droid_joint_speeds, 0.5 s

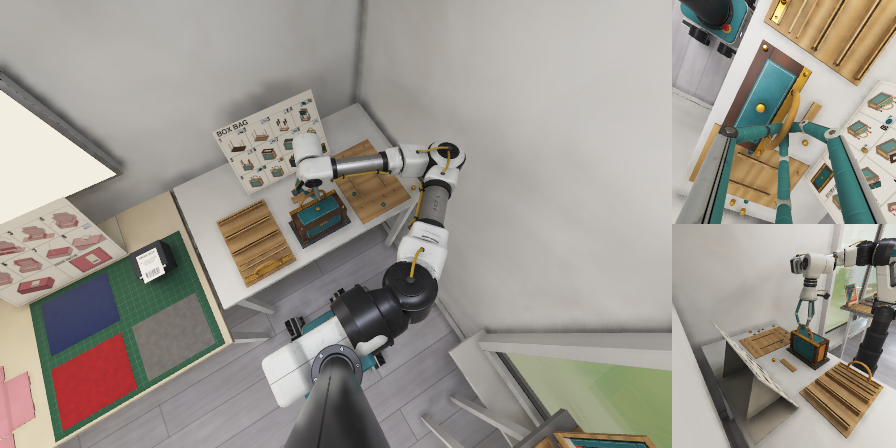R joints 74 55 -80 127 77 -91 70, 492 -198 188, 7 2 -100, 100 1 7, 0, tips 0 -5 199, 4 2 200, -5 2 199. Torso joints 442. Base. Camera 29 -37 1135, 31 -18 -93, -50 -87 0

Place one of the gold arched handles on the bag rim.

[0.00, 0.00, 0.00, 0.00, 0.00, 0.00, 0.00, 0.77, 0.000, -0.065, 0.010, 0.070, 0.041, 0.014, -0.065, 0.037, 0.014, 0.000, 0.000, 0.000, 0.000]
